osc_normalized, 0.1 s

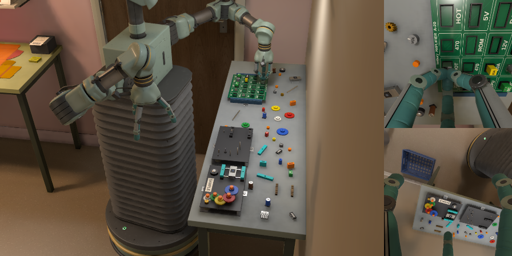R 283 -445 320, 0 0 -100, 0 100 0, 142, tips 0 -82 147, 71 41 147, -71 41 147. L 450 411 56, 1 0 -100, -76 -65 -1, 0, tips 0 6 147, 6 -5 148, -7 -5 147. Base. Camera 905 -1489 1164, -33 74 -59, 92 38 -4

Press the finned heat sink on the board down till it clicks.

[0.004, 0.006, 0.001, 0.000, 0.000, 0.000, -1.00, 0.000, 0.000, 0.000, 0.000, 0.000, 0.000, 0.000, 0.000, 0.000, 0.020, -0.013, 0.068, -0.002, 0.004, 0.000, 1.00, 0.000, 0.057, 0.007, 0.056, -0.030, 0.013, -0.050, -0.030, 0.013, 0.002, 0.000, -0.001]
